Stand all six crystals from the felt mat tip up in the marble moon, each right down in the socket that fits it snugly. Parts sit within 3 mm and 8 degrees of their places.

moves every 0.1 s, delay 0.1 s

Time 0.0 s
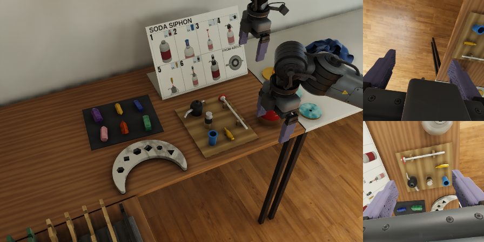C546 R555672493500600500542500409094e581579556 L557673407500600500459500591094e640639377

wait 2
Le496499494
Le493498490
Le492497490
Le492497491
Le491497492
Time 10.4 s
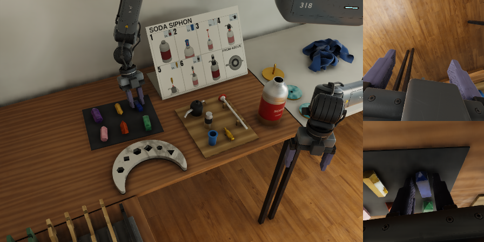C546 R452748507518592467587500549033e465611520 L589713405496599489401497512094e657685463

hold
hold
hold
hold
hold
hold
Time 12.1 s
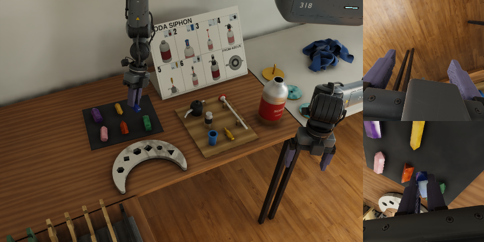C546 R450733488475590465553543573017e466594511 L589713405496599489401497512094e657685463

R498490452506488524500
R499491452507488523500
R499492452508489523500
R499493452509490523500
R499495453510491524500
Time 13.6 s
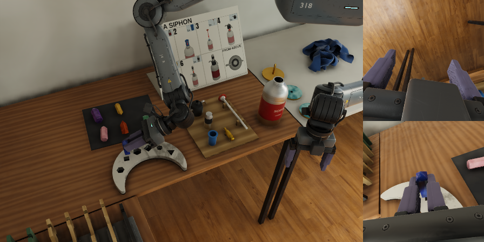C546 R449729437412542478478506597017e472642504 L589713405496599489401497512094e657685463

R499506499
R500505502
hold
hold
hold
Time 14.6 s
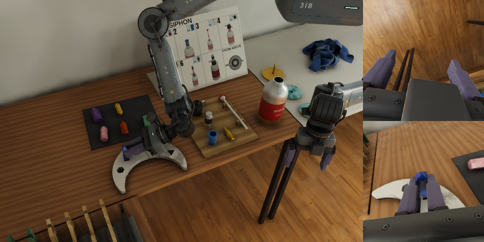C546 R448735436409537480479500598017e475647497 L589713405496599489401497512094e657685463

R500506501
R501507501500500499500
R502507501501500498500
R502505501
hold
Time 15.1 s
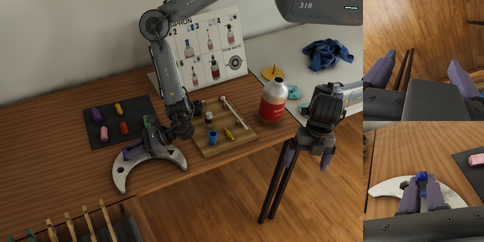C546 R448738436410538480479500598017e476650498 L589713405496599489401497512094e657685463

R502503501
hold
R502504501
R502506501
R503509501
R503511501
R503511502
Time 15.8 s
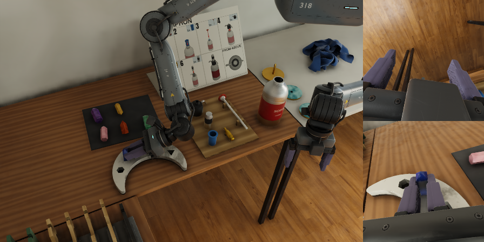C546 R448739436409538481479500598017e477651497 L589713405496599489401497512094e657685463

R504510502501499498500
R504510502501499497500
R505511503
hold
hold
R502506501500499499500
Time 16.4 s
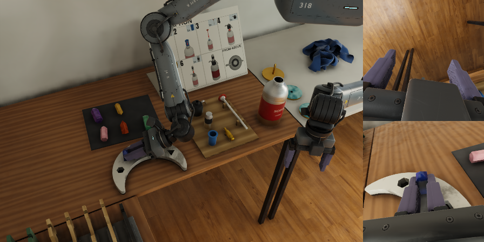C546 R448740436409538481479500598017e478652497 L588713404496599489401497512094e657685463

R500502500500499500510
R500501499500499500506
hold
hold
hold
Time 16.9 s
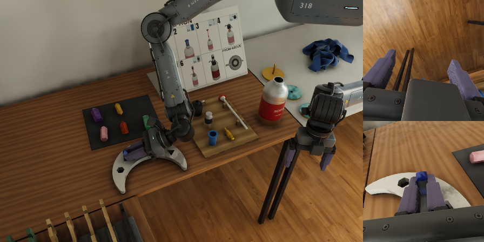C546 R448740436409537480478500598018e477651497 L589713405496599489401497512094e657685463

hold
hold
hold
R503497501
R507494502
R510492502
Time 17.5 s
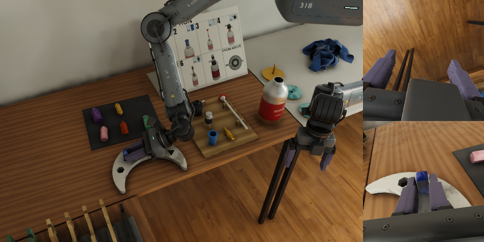C546 R448740436410538480478500598023e477651497 L589713405496599489401497512094e657685463

R511489502
R507479501497499499500
R499469501493498498500
R483468503487495493500
R470472504482492488506
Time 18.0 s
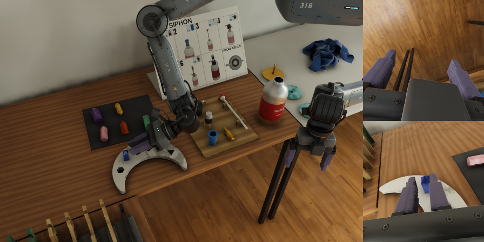C546 R452728437412539474476509597023e471638499 L589713405496599489401497512094e657685463

R463483508481493484500
R462494510482494481511
R464503515485496477500
R466509522488499473511
R469512529491502471500
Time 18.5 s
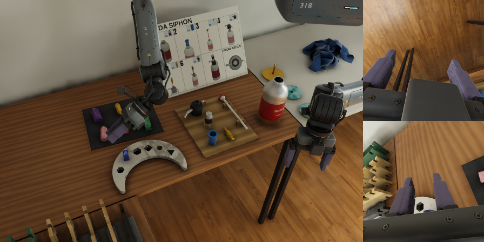C546 R432723443432555451477548585039e465615518 L589713405496599489401497512094e657685463

R472512532493505471505
R477511534496508471500
R481509536498510471500
R484506537499512472500
R486504537501514474500e501494508
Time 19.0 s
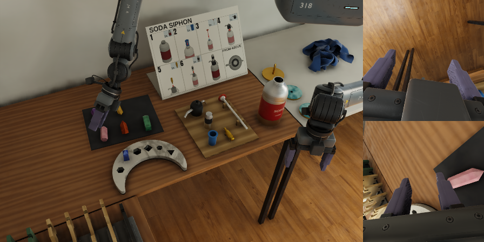C546 R418729462463579452520557579044e465605523 L589713405496599489401497512094e657685463

R489503535502515475500
R492502534503516475503
R493502534505518476500
R495501532505519477500
R497503530506519478500
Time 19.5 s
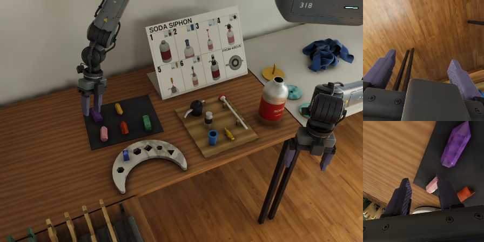C546 R412730480488592463562536570047e466605524 L589713405496599489401497512094e657685463

R498505528507519479500
R499511521506516482500
R499517515505513487500
R501516508503507493500
R501511503
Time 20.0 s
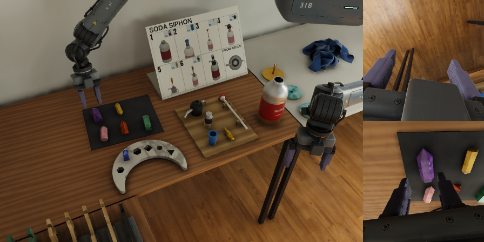C546 R411734493512596474589502546047e465616519 L589713405496599489401497512094e657685463

R500506500
hold
hold
R500508499
R501517499
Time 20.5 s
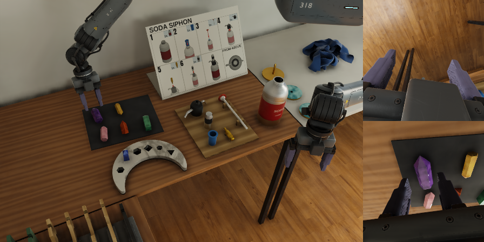C546 R411738494513596474589500545047e466620517 L589713405496599489401497512094e657684463

R502520499499501500500
R501518499
R500514499
R500509499
R500505500
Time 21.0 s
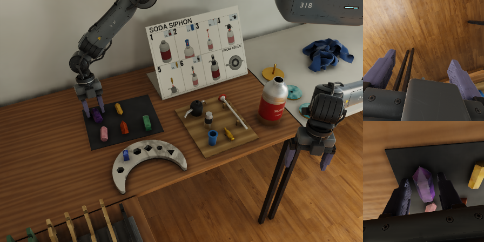C546 R412747493513596473590500544047e467631515 L589713405496599489401497512094e657685463

hold
hold
R500500500500500500470
hold
hold
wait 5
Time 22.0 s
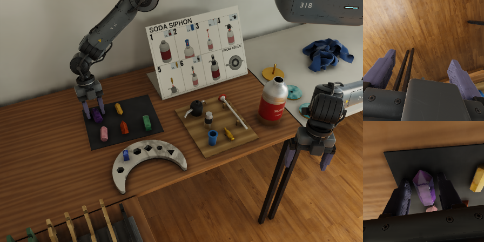C546 R412748493513596473590500544045e468631515 L589713405496599489401497512094e657685463

hold
hold
hold
hold
R500494500
R500488500500499501500
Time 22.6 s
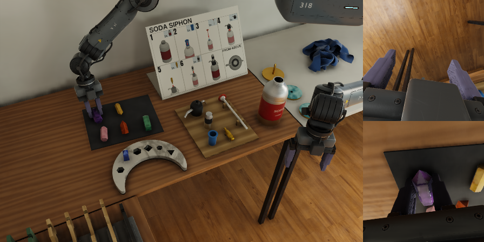C546 R412748493513596473590500544030e468631515 L589713405496599489401497512094e657685463

R499485498496493505500
R501485496492487509500
R505484493490483512500
R508483488489480515500
R512482483489479517500
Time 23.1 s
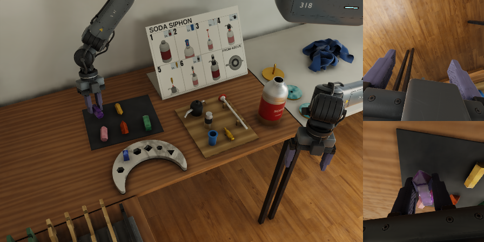C546 R414739490503592462573524564030e465616520 L589713405496599489401497512094e657685463

R515483481490479518500
R518485479491480519500
R521487476491481520500
R523488474492481521500
R525489473493481521500
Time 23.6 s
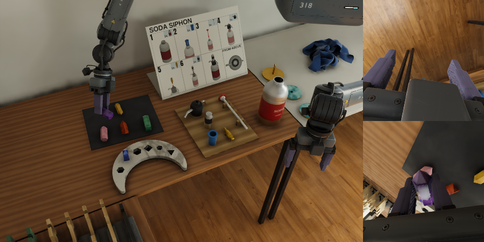C546 R424731477487583445529556577030e466605524 L589713405496599489401497512094e657685463

R526490472494482522500
R526491471495483523500
R527492470496484524500
R527493471496484524500
R526495472497485525500
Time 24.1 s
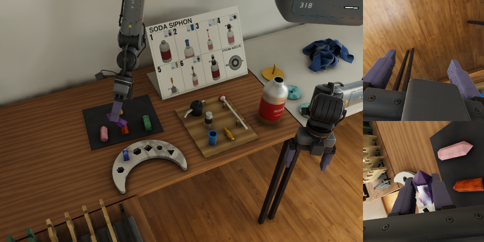C546 R438726463474570433482565574030e466604524 L589713405496599489401497512094e657685463

R525496473498486526500
R524498475498487526500
R521499477499488527500
R519500480500489528500
R517501482500490528500
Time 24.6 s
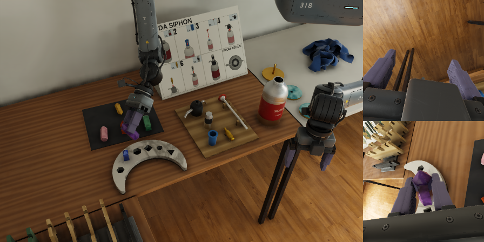C546 R451725449462551423435545562030e465616520 L589713405496599489401497512094e657685463

R513503485501492528500
R509504489502493528500e507536486
R505504494502494524500
R502503496501496518500
R500506500501498510500
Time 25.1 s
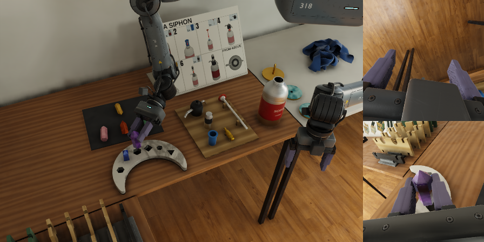C546 R456726443452532418415506552030e468634514 L589713405496599489401497512094e657685463

R500506500
R500504500500500501500
hold
hold
hold
R499506499500498500500
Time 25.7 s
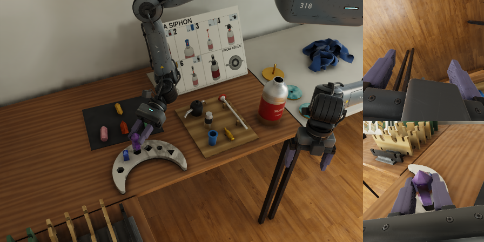C546 R456729443451529418414500551030e470639512 L589713405496599489401497512094e657685463

R499511499500496499500
R500511500
R500508500500499500500
R500506500
R500506500
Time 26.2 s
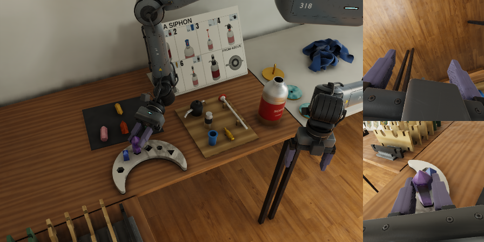C546 R456733442455529416412501547030e472643512 L589713405496599489401497512094e657685463

R501506501501500500500
R502507501
R502507502
R503506502501500499500
R503505501502500499500
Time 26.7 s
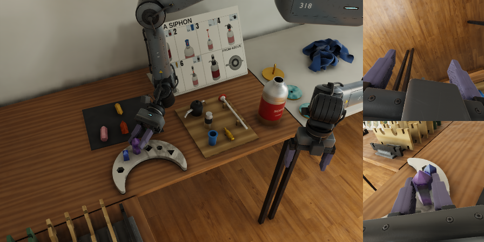C546 R456735443455529416412501548030e472645512 L589713405496599489401497512094e657685463

hold
hold
R504510503502500498500
R505514503503500498500
R506517503
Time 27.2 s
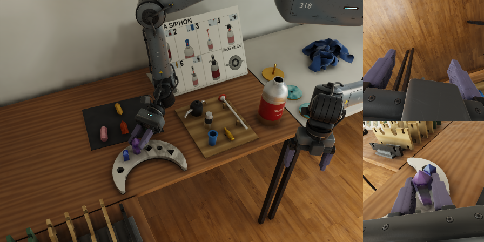C546 R456735443455529416412501548030e472645512 L589713405496599489401497512094e657685463

R506519504
R507518504504500498500
R508516504505500497500
R508516505
hold
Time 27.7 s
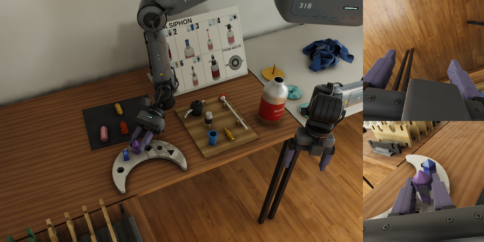C546 R456738443454529416412501548030e474647511 L588713404496599489401497512094e657685463

hold
R504508502502499498500
R501502500501499500510
R500500500500499500506
hold
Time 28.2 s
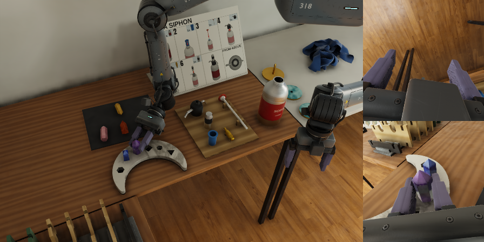C546 R456738443455529416412500548030e473647511 L589713405496599489401497512094e657685463

hold
hold
hold
hold
hold
R503496504
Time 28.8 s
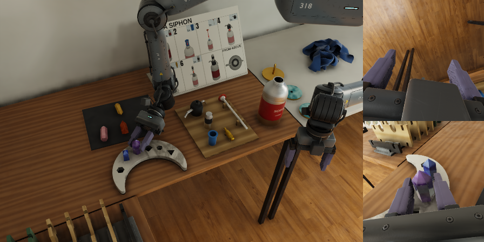C546 R456738443455529416412501547036e473647511 L589713405496599489401497512094e657685463

R505492509
R506489513
R507488515501501499500
R505491514505502492500
R501495512509503485511
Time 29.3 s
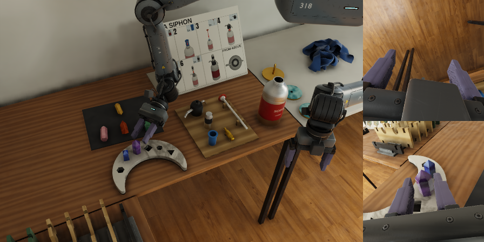C546 R459733449455532417413502548036e471643514 L589713405496599489401497512094e657685463

R495496513512505480500
R491497517515507477524
R487498521517509476500
R484499523518510476538
R481500524518512477500
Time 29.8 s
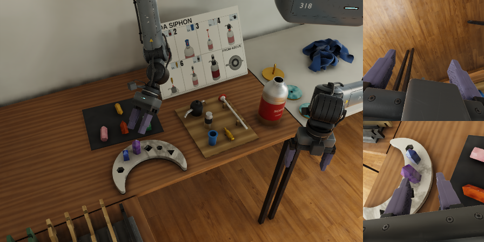C546 R454731459467572439427522565059e465609523 L589713405496599489401497512094e657685463

R479502524519513479516
R479504524520514480500
R481505522520515481500
R484507519521515482500
R488510516521515484500
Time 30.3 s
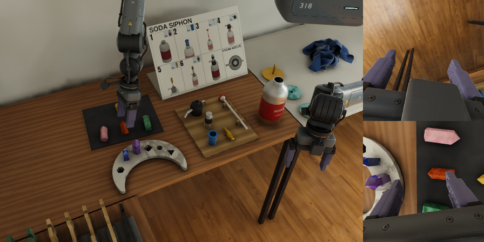C546 R443733472488597477456515589075e466601524 L589713405496599489401497512094e657685463

R493510511519513487500
R498509506515510491500
R501509502508506495500
R501509500
R500506500501500500500
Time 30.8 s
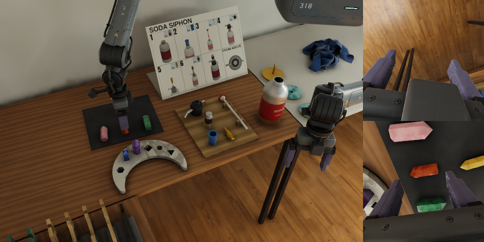C546 R442737475500600499473501596075e465610519 L589713405496599489401497512094e657685463

hold
hold
hold
R499509500
R499517500500499500500
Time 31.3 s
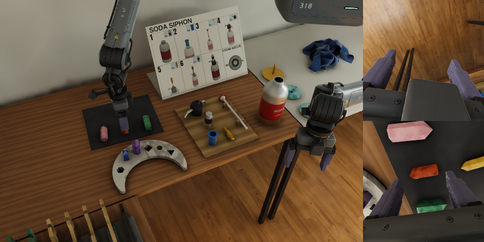C546 R441740475500600500472500596075e465613517 L589713405496599489401497512094e657685463

R501520500
R500518500
R500514500
R500510500
hold
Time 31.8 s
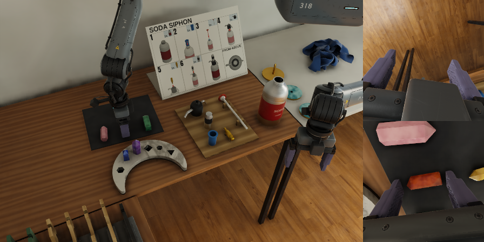C546 R442748475500600500472500596075e465618515 L589713405496599489401497512094e657685463

R500501500
R500500500500500501479
hold
hold
hold
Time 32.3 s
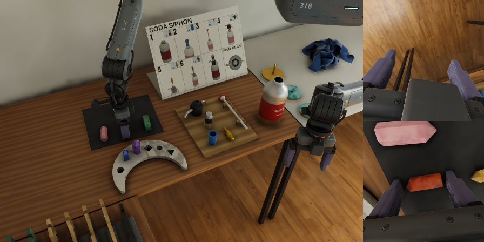C546 R442749475499600500472500596075e465619514 L589713405496599489401497512094e657685463

hold
hold
hold
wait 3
R500494500
R500488500500498500500
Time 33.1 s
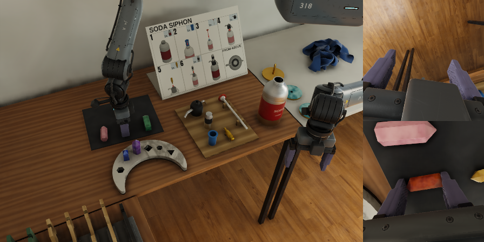C546 R442749475499600500471500596059e465619514 L589713405496599489401497512094e657685463

R500486499500491500500
R503487498500482499500
R509486496500475499500
R514485493500471500500
R518486490500470500500
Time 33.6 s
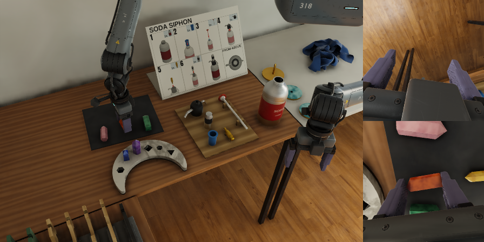C546 R444742474500600500448500586059e465614517 L589713405496599489401497512094e657685463

R523487488500470500500
R527489486500469500500
R529491485500469500500
R532493484500470499500
R533494484500470499500
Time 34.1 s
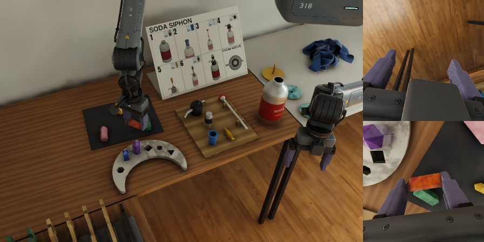C546 R459735466500600500407500536059e465611517 L589713405496599489401497512094e657685463

R533496483500470500500
R533498483500469500500
R532500484500469500500
R529501485500470500500
R526503486500470500500
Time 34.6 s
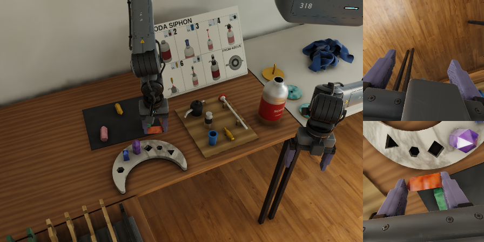C546 R477733457500600499403500478059e465617513 L589713405496599489401497512094e657685463

R524505487500470500500
R520506490500470500500
R515507492500471500500
R508508496500475500500
R504507498500480500500
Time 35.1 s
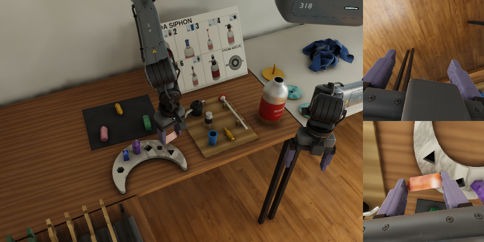C546 R488736451500600500430500429059e466624508 L589713405496599489401497512094e657685463

R501507500500489500500
R500507500
R500505500
hold
hold
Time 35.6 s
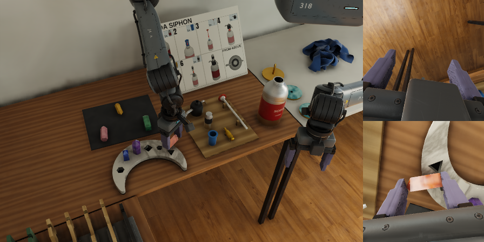C546 R488740451500600500441500420059e466626507 L589713405496599489401497512094e657685463

hold
R501504500
R502509499500501500500
R502509499500502500500
R501507499
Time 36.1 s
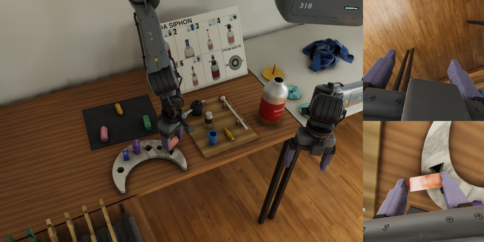C546 R489743451500600500439500421059e467628506 L589713405496599489401497512094e657685463

R500505500
R500503500500500499510
R500501500500500499508
hold
hold
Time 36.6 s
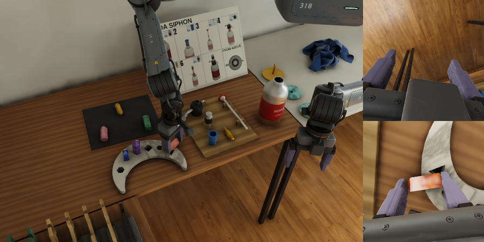C546 R489744451501600500439500421061e467629506 L589713405496599489401497512094e657685463

hold
hold
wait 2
R500495500
R500490500
R500485500
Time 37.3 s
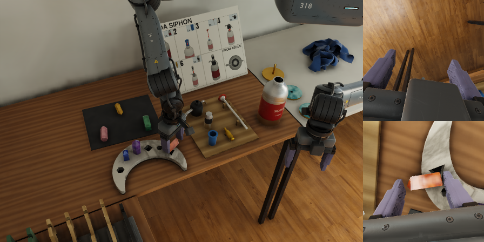C546 R489742451501600500439500421067e467628506 L589713405496599489401497512094e657685463

R500484500499502501500
R500488499497509502500
R499494499494516504496
R500497499492522505500
R500497501490526504488
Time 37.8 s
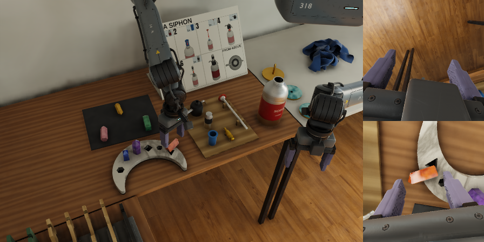C546 R489736451494600492423491437062e466623510 L589713405496599489401497512094e657685463

R500496500488527504500
R500496501487527503492
R501497501487527502500
R501498502486527501494
R501498502485526500500
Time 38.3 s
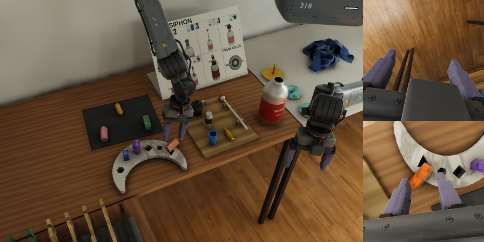C546 R489735451481595474403477489041e465618514 L589713405496599489401497512094e657685463

R501498502484525499500
R502498501484524498500
R501499501483524498500
R501499500482524497500
R500500500482523496500
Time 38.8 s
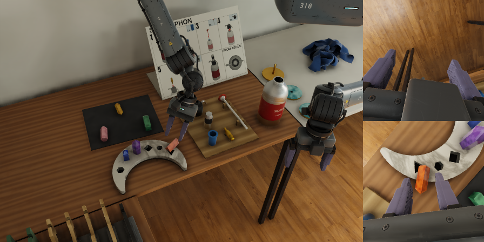C546 R490734452469586459408484536041e465618516 L589713405496599489401497512094e657685463

R499500499484519496500
R499500499487514497500
R499503499493507498500
R500506499498502500500
hold
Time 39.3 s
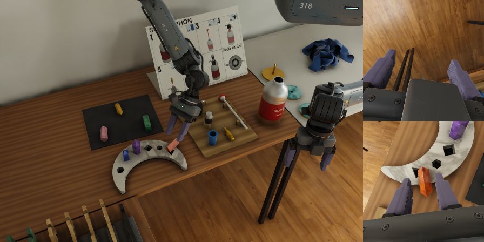C546 R489735452462578451421500561041e466624517 L589713405496599489401497512094e657685463

hold
hold
R499508500499500500500
R499515499e502511495
R500517500
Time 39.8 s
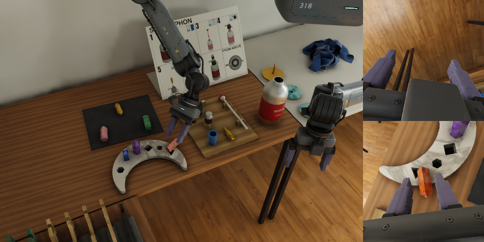C546 R489738452461578450421500561041e467627517 L589713405496599489401497512094e657685463

R499515499499499500500
R499513501
R500509500
hold
hold
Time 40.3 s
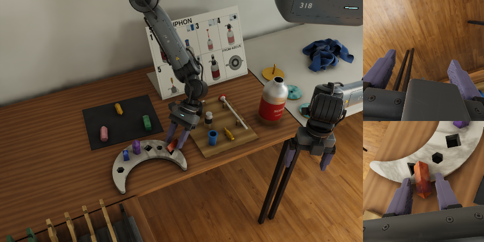C546 R489745451462577449420501560041e468633515 L589713405496599489401497512094e657685463

R499500500500500500472
hold
hold
hold
hold
